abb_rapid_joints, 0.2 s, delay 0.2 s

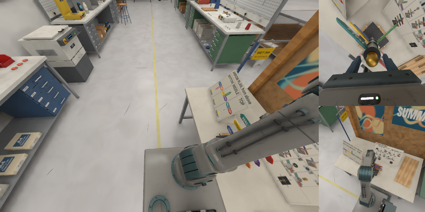R joints 83 20 15 114 -6 47 153, 203 -414 289, 0 1 -100, -62 -78 -1, 66. Torso joints 590. Base. Camera -2 146 834, 60 -3 -80, -6 -100 0
MoveAbsJ [83.4,19.8,14.5,114.4,-6.2,47.0,153.0], vmax, fine, tool0;
g_MoveTo 66.3;
Set_torso [590.1];
Set_base [0.0,0.0,0.0];

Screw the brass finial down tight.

MoveAbsJ [83.3,18.0,14.3,113.3,-5.3,49.8,152.8], vmax, fine, tool0;
g_MoveTo 70.3;
